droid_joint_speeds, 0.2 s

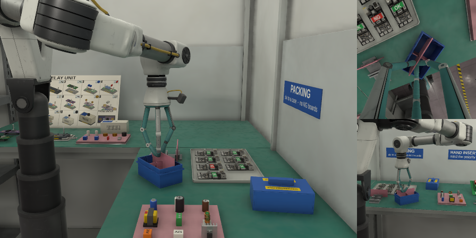R joints 73 45 -90 105 -107 84 25, 449 -143 874, 1 -5 -100, -81 -59 2, 0, tips 0 -7 200, 5 3 199, -5 3 199. Torso joints 428. Camera 522 -1037 1162, -1 98 -20, 100 1 0

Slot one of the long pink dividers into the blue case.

[-0.02, -0.01, -0.04, -0.03, -0.03, -0.05, 0.00, 0.99, 0.000, 0.000, 0.000, 0.000, 0.000, 0.000, 0.000, 0.000, 0.000, 0.000]
